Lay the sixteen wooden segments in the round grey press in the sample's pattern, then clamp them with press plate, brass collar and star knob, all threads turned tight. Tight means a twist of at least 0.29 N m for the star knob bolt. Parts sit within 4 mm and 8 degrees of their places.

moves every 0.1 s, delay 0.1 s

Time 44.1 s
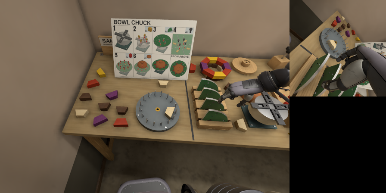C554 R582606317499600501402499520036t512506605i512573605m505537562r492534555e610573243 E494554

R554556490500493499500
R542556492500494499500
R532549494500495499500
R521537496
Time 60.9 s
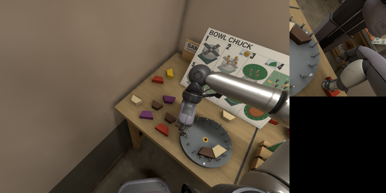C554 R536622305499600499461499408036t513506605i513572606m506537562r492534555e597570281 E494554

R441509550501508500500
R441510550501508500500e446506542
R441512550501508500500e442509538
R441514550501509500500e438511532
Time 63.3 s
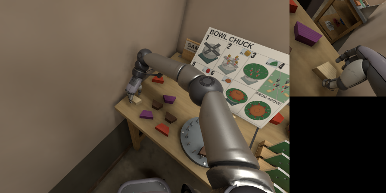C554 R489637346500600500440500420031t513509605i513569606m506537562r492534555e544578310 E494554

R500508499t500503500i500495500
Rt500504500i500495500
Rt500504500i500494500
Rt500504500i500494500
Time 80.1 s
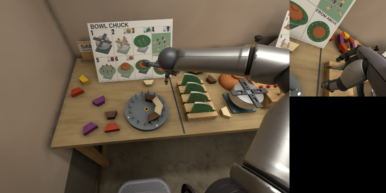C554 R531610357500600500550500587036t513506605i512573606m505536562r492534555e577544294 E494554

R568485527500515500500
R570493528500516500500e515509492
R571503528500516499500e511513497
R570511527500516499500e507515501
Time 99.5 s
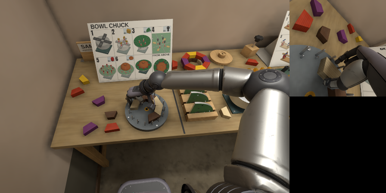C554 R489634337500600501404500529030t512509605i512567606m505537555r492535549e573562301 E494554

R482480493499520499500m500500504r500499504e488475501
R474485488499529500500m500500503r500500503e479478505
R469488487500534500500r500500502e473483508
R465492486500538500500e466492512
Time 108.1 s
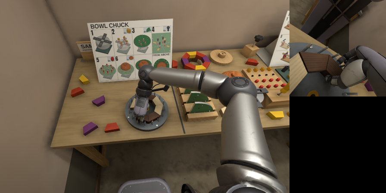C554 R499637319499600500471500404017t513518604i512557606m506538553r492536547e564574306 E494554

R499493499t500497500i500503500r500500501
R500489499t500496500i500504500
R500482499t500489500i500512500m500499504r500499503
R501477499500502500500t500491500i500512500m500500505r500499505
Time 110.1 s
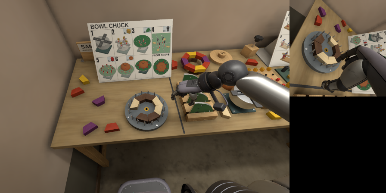C554 R538609324500600501410500544037t512506604i512573606m506537562r492534555e608569259 E494554

R537491504500547500500
R537495504500548500500
R537499504500548500500
R537502504500548500500
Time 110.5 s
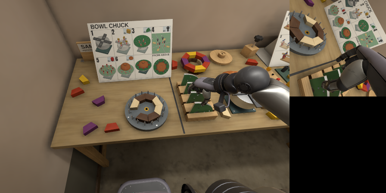C554 R551606325500600500447500585037t512506604i512573606m506537562r492534555e610573248 E494554

R537505504500547500500
R537509504500547500500
R537511504500547500500
R537513504500547500500
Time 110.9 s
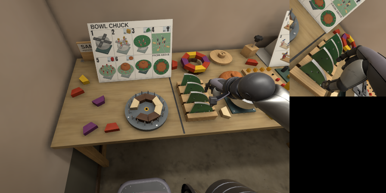C554 R564607326500600500500500600037t512506604i512573606m506537562r492534555e610575244 E494554

R537514504500547500500
R537516504500548500500
R535522504500548499500
R534529504500548499500
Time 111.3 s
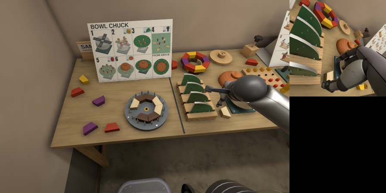C554 R578612328499600500553500585037t512506604i512573606m506537562r492534555e610574246 E494554

R533536503500547499500
R532540503500546500500
R528538502500541500500
R522533502500534499500
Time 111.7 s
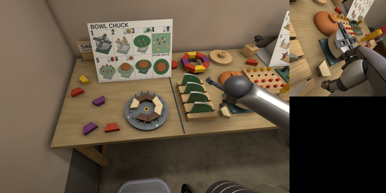C554 R589623329500600500590500544037t512506604i512573606m506537562r492534555e609572254 E494554

R515525502500525499500
R509519501500517499500
R505511500500510500500
hold
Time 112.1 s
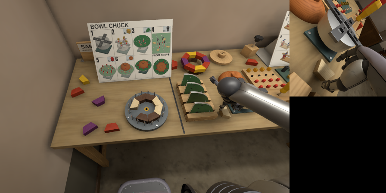C554 R596633330500600500599500511037t512506604i512573606m506537562r492534555e607571262 E494554

R500500499500501500500
R499499500
hold
R499500500t500504500i500498500
R499507500t500505500i500497500
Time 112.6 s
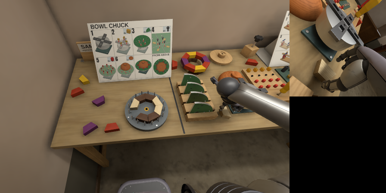C554 R597635330500600500600500507037t512506604i512573606m506537562r492534555e606571263 E494554

R498514500e498505502
R498520500t500504500i500496500
R498520500t500504500
R499514500i500496500
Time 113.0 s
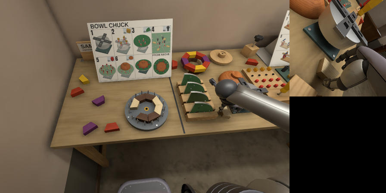C554 R596638330500600500600500507030t512510605i512570606m506537562r492534555e606572264 E494554

R499508500t500504500i500495500
Rt500504500i500494500
Rt500504500i500494500
Rt500504500i500493500
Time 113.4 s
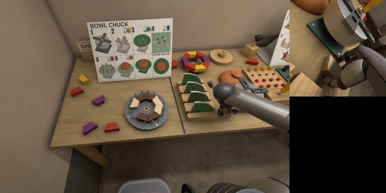C554 R596642330500600500600500507023t513515605i512564606m506537562r492534555e606572265 E494554

Rt500504500i500493500
Rt500504500i500495500
R499498499t500505499i501493498
R499492499t501512497i502487496m500500498r500500498
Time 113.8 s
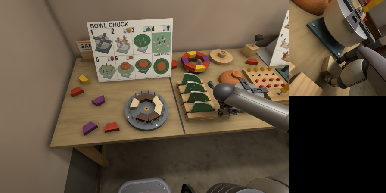C554 R596642330500600500600500507018t513517605i512559606m506537562r492534555e606572265 E494554

R498483500500498500500t501518495i503482494m500500497
R492470500500491500500i503484495r500500497
R483459499500481500500t502519495i503483495m500500497
R474447498500470500500r500500498
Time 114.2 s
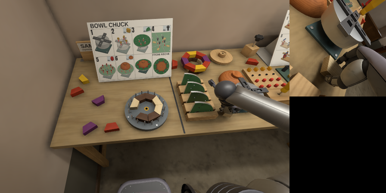C554 R596637330500600500599500510016t513518604i513557605m506537559r492534553e606572263 E494554

R467439498501463500500t502518496m500500497r500500498
R462438498501458500500
R459442498500456500500m500500498r500500498
R456452498500456499500m500500498r500500498
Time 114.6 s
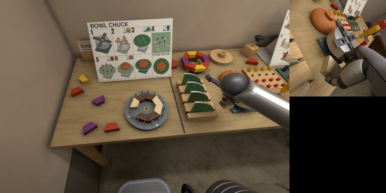C554 R586618330500600501588500548016t513518604i513557605m506537556r492534551e609571255 E494554

R454462498500456499500
R452474498500456500500t502518495m500500498r500501498
R451484498500455500500
R450491498500455500500
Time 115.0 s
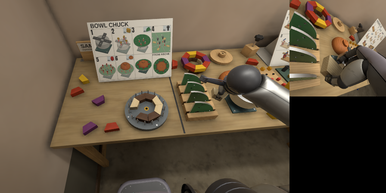C554 R571604329500600501552499585016t513518605i513557605m506537554r492534549e609571253 E494554

R450495498500455500500
R450498498500455500500m500501499r500501499
R450499498500456501500
R450502498500456501500
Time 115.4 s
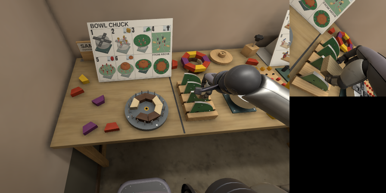C554 R554602328501600501502499600016t513519604i513558605m506537553r492535547e609570254 E494554

R450504499500456501500
R450510499499455500500
R450514499499455500500e491493531
R450518499500455500500
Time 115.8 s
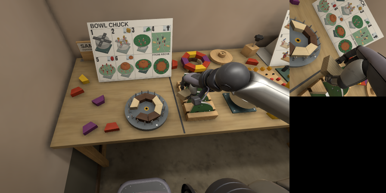C554 R538603327500600501451499587016t513519604i513558605m506538552r492536547e607567260 E494554

R450519498500456501500
R451520498500456501500
R451520498500456501500
R451521498500455500500
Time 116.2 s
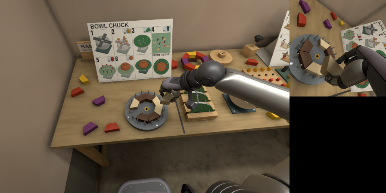C554 R521610327500600500414500551016t513519604i513558605m506538552r492536547e602566273 E494554

R451521498500455500500
R451522498500455500500e457511549
R452522498500457501500
R457521498500461501500
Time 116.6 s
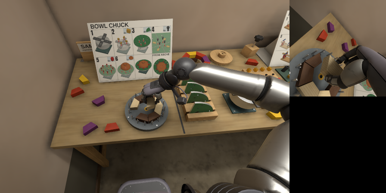C554 R505617326500600500400500500016t513519604i513558605m506538552r492536547e590566289 E494554

R465518498501468501500
R475515498501477500500
R483512498501484500500
R490508498
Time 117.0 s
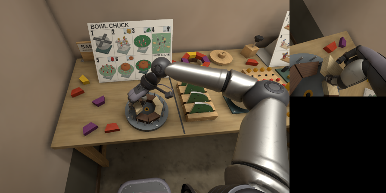C554 R492624325499600500408499461016t513519604i513558605m506538552r492536547e576571300 E494554

hold
hold
hold
R500500500501500500500t503517496
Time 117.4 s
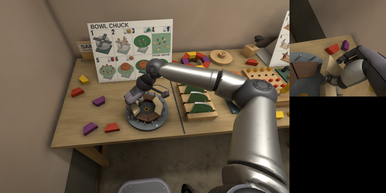C554 R490626325499600500411499454016t513519604i513558605m506538552r492536547e573572302 E494554

R500502502502500500500
R499509502
R499516501
R500517500
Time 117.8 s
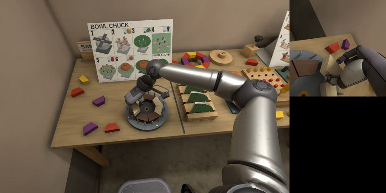C554 R490628326499600502411500454017t515518605i513557605m506538552r492536547e573572302 E494554

R501514500
R501510500
R501509500e501508499
R501509500
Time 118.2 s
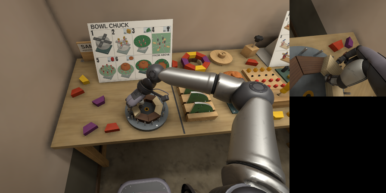C554 R491633326499600502411500454017t515518605i513557605m506538552r492536547e573575302 E494554

R500510500
R499510499t501518495
R498508499
R499505499
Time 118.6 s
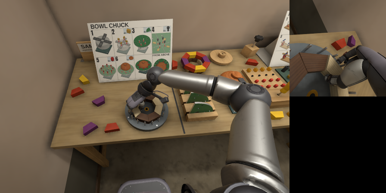C554 R491636326499600502411500454017t515519604i513557605m506538552r492536547e572577302 E494554

hold
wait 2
R499499499t500509498i501491498
Rt501500500i500499500
R499498499t500499500i500501500
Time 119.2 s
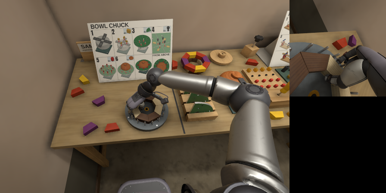C554 R491637326499600502411500454017t515518604i513558606m506538552r492536547e572577302 E494554

R499496500t500498500i500503500
R499492500t500497500i500504500
R499488500t499492500i500509500m500499502r500499502
R499482499t499490500i500512500m500499505r500499504
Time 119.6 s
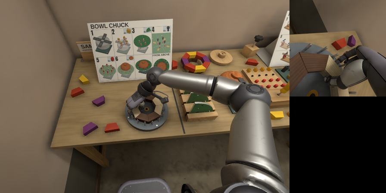C554 R491636326499600502411500454022t515515605i513562606m506538552r492536547e572577302 E494554

R498477498499498499500t499492500r500500505
R493477495499491499500t499496500m500500505r500499505
R486481491500481500500m500500505r500499504
R478485487500472500500r500499503e469500514
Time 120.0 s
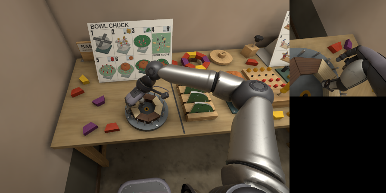C554 R490629326500600501414500449036t513506605i513573606m506537558r492535553e572574303 E494554

R473488484500466500500m500500503e462501515
R471491483499463499500r500500501e454504515
R470494482499461499500r500500501
R470501482500461499500
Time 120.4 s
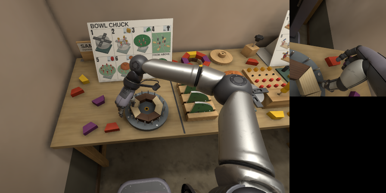C554 R481625321500600501440500420036t513506605i513573606m506537562r492534555e560574307 E494554

R470507481500461500500
R471512482500462500500
R473516482500462500500
R476518485500466499500e450510497
